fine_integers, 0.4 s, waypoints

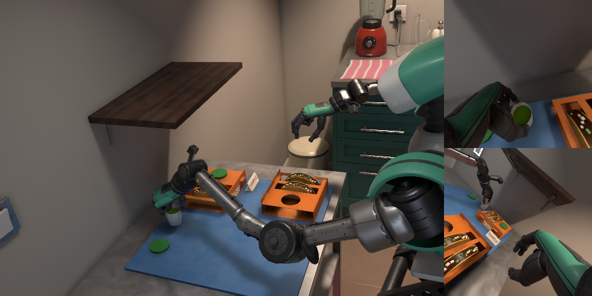R 495 -231 157, 35 15 -92, 82 42 38, 33, tips 15 23 125, 24 71 125, 7 70 125, -10 41 66, -22 39 59. L 754 183 62, 15 -27 -95, -90 -43 -2, 30, tips 15 -14 124, 15 -74 126, 6 -44 65, -9 -40 58, -21 -40 53. Base. Camera -59 988 827, 53 -72 -46, -83 -54 -12
49467,-23106,15655,15071,24516,4683,3296,1509,2253,12473,2367,7066,12543,664,7031,12492,-997,4056,6597,-2170,3920,5920,75380,18347,6244,24986,-15877,4175,3008,1492,-1386,12432,1515,-7432,12564,621,-4355,6541,-949,-4049,5832,-2125,-4035,5305,0,0,0

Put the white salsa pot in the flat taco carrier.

49668,-24169,16309,16706,22869,5174,3328,1526,2253,12474,2365,7071,12541,661,7037,12489,-1000,4071,6530,-2129,3845,5852,75386,18356,6250,24990,-15877,4175,1509,1515,-2204,12350,1591,-6617,12450,620,-4455,6441,-1049,-4150,5732,-2082,-4047,5273,-3,13,-2
